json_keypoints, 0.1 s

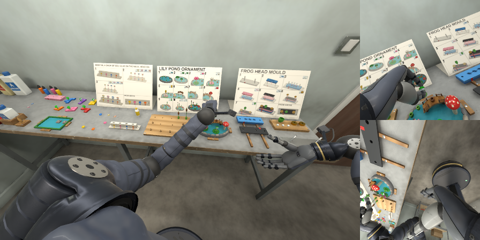R 557 -62 129, -21 98 -4, -9 -6 -99, 96, tips 15 -12 123, 21 106 124, 4 106 125, -13 107 122, -28 104 102. L 681 198 108, 53 -9 -84, -78 -44 -45, 1, tips 15 -35 124, 16 -59 126, 7 -44 69, -10 -41 61, -21 -40 55. Base. Head 35 42. Camera 119 48 547, 61 43 -67, 57 -82 0
{"right": {"points": [581.8, -178.8, 133.9, 561.9, -58.0, 186.7, 551.4, -65.0, 71.4], "thumb": [14.9, -12.1, 123.1], "index": [21.1, 105.7, 124.2], "middle": [4.0, 106.3, 125.3], "ring": [-12.5, 106.7, 121.6], "little": [-28.2, 104.4, 102.2]}, "left": {"points": [617.4, 209.1, 208.6, 672.9, 193.7, 102.9, 689.5, 203.0, 112.4], "thumb": [15.0, -35.2, 124.4], "index": [15.6, -59.2, 125.6], "middle": [6.5, -43.8, 69.0], "ring": [-9.7, -41.4, 60.6], "little": [-21.3, -40.2, 54.9]}, "base": [0.0, 0.0, 0.000], "head": [0.611, 0.734]}

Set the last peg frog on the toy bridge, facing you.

{"right": {"points": [581.7, -178.8, 134.0, 561.8, -58.1, 186.9, 551.4, -65.1, 71.5], "thumb": [14.9, -12.0, 123.1]}, "left": {"points": [626.7, 195.5, 205.5, 682.4, 179.4, 99.9, 698.2, 188.0, 108.9], "thumb": [15.7, -41.6, 122.7], "index": [16.5, -52.7, 123.7], "middle": [6.5, -43.6, 69.4], "ring": [-9.7, -41.6, 60.5], "little": [-21.0, -40.2, 54.7]}}
